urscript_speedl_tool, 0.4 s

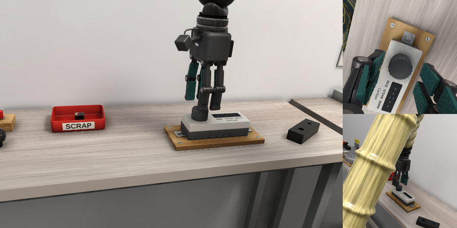R 87 230 626, -1 100 0, -35 0 94, 54. Camera 1183, 3 40 91, 100 -7 0

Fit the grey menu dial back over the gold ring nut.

speedl(in_tool([-0.005, -0.040, -0.169, 0.00, 0.00, 0.00]), a=5)
rq_move(40)
